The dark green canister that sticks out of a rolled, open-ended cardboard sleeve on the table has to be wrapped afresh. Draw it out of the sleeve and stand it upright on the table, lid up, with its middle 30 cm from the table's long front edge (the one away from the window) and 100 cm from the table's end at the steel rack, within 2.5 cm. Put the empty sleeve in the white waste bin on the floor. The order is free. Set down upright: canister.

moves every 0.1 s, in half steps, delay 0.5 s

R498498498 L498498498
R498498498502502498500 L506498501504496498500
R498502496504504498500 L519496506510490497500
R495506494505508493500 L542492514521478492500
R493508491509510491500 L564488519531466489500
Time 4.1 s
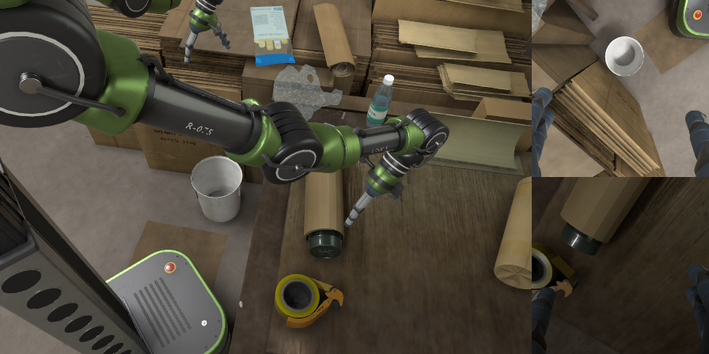C555 R571704376500600500581500559126t500425646i512574647m488574647e511619352 L459705522500600500419500441126t500575645i512426647m488426647e424621466

R491510489511514489500 L583484519537456484500
R489510487513516489500 L590478519538450482500
R489508487515516488500 L592474512534446480500
R487506487515516488500 L591472506530442479500
R485502488515516486500 L588470499526440477500
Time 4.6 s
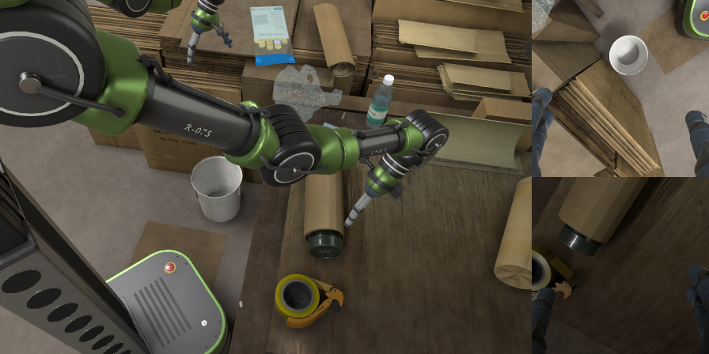C555 R571705376502600503583497556126t500425646i512574647m488574647e509622350 L465704524503600510425508434126t500575645i512426647m488426647e425621465

R483498488513516487500 L584468493522438476500
R479494488513516489500 L581466483515438474500
R478492486513514489500 L576466476511438475500
R476490486513514489500 L575466466505436473500
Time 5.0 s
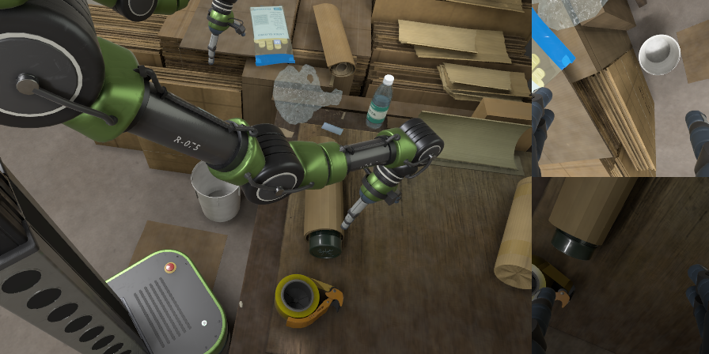C555 R570707374509599510587487548126t500425646i512574647m488574647e501629345 L480700528506595531449530419126t500575645i512426647m488426647e429621462

R476488486515514488500 L572468460501436474500
R474484487515516490500 L571468452495436474500
R472482485515514490500 L570470444491438475500
R470478485513514491500 L570470436485438475500
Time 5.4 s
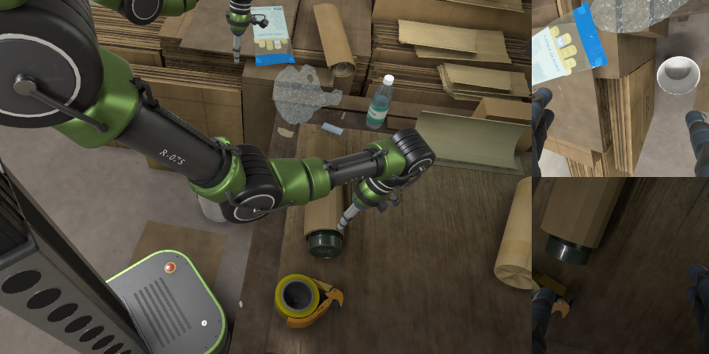C555 R567707372517597516590478538126t500425646i512574647m488574647e493635340 L494695526506590543485543411126t500575645i512426647m488426647e432621459

R468476485513514489500 L569470430481438476500
R466472487513514489500 L566468425477440476500
R466472487513514491500 L566468419473442477500
R466468487513512491500 L565466411469444477500
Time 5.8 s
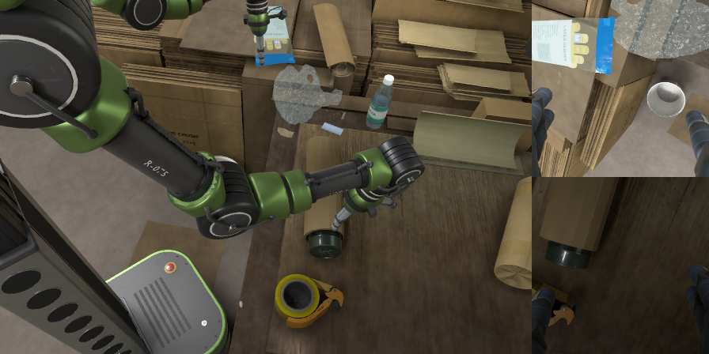C555 R564704370525594522591469528126t500425646i512574647m488574647e484640336 L506690519502590544523542412126t500575645i512426647m488426647e435622455

R466466487513512491500 L566466406465444478500
R464464488513512491500 L568462400461446478500
R463464488513512491500 L567460396458448480500
R461462488513512491500 L565456395454452481500
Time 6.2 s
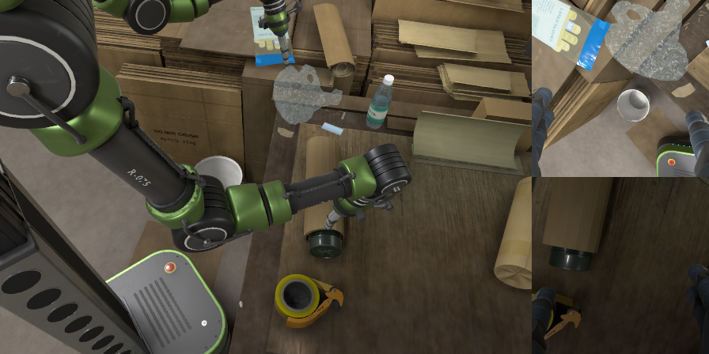C555 R560701368532591526591463520126t500425646i512574647m488574647e474643332 L517686509501594535553529421126t500575645i512426647m488426647e437622451

R461460488513512491500 L565452391452454483500
R459458488513510493500 L565446389448456483500
R459456488513510493500 L564440387446460486500
R459454490511510493500 L561438389444462486500
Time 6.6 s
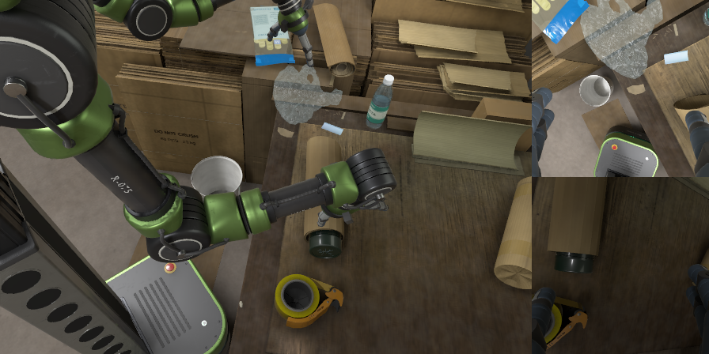C555 R554695366539587530590457510126t500425646i512574647m488574647e464645329 L530680491505599514581504441126t500575645i512426647m488426647e439623447

R461454490511510493500 L555434392446466488500
R467460493509508493500 L545442409453472491500
R473472495 L531454430463480494500
R482482498504502498500 L518470458477488494500
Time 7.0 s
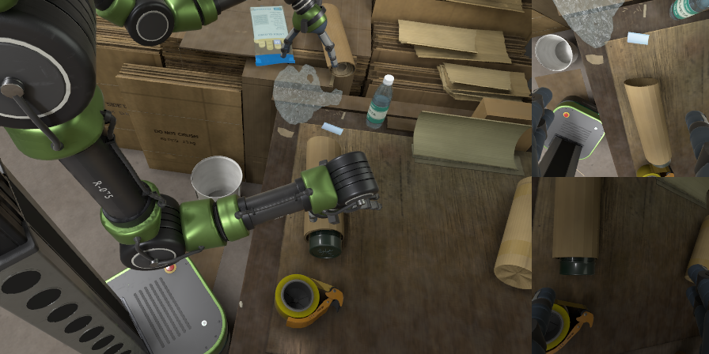C555 R548688364545583534588452501126t500425646i512574647m488574647e455646326 L541672472514598489592483465126t500575645i512426647m488426647e441623444

R490490499502502498500 L508484479488494497500
hold
hold
hold
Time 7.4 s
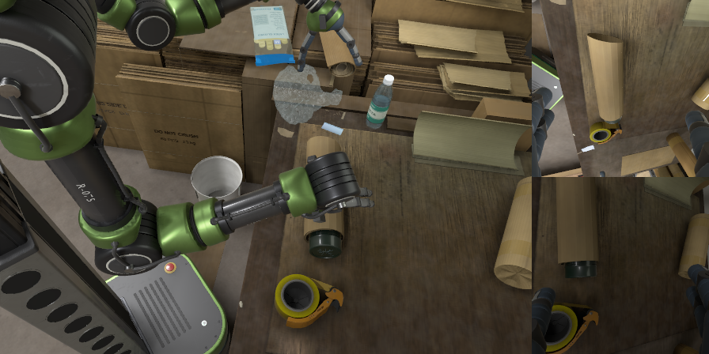C555 R543682363550579536586449494126t500425646i512574647m488574647e447646324 L549663457522592468595472486126t500575645i512426647m488426647e442623441

hold
hold
hold
R496498500 L494498501
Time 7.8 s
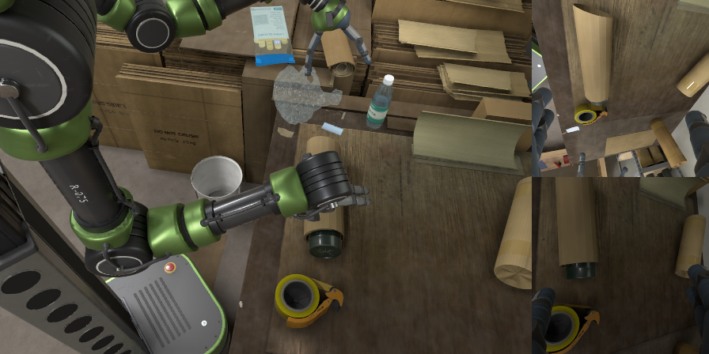C555 R542680363551578536585448492126t500425646i512574647m488574647e445646324 L551660453525589461595470492126t500575645i512426647m488426647e442623440

R494498501
L494498501
hold
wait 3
R498504498 L498504500
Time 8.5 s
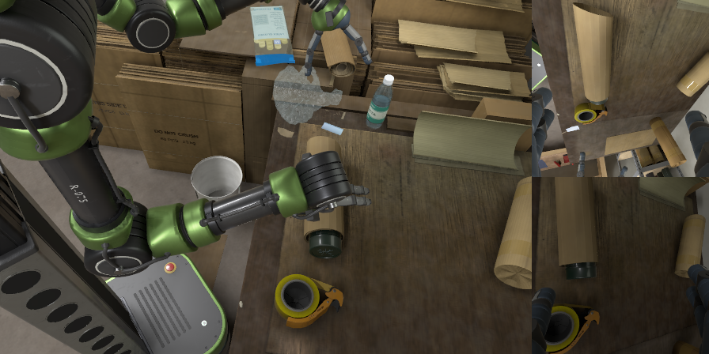C555 R541680363551578536585448492126t500425646i512574647m488574647e445646324 L551660453525589461595470492126t500575645i512426647m488426647e442624440

R498514498e504514502 L498512500e502512502
R498526500e504528502 L496524500e502526502
R498538500e504542502 L496536500e502540502
R498546500e504550502 L496548500e502548502
R498558500e502554500 L498558500e502552502
R498564500e500556500 L498566498e502554500
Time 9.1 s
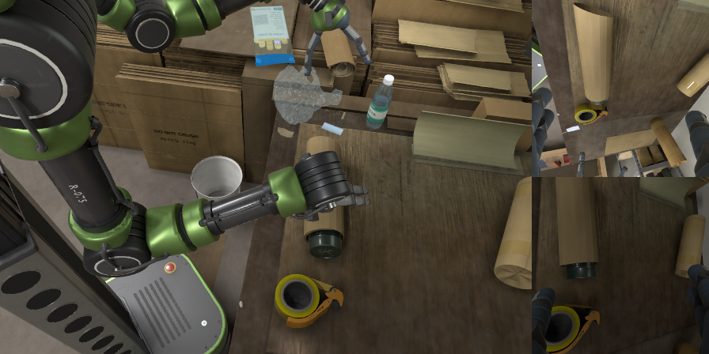C555 R541682363551578536585448492126t500425646i512574647m488574647e445646324 L551661453525589461595470492126t500575645i512426647m488426647e442624440

R498562500e500556500 L498562498e502554500
R496556500e502556500 L496558498e502554500
R496554500e502556500 L496554500e502554502
R496554500e502556500 L496554500e502554502
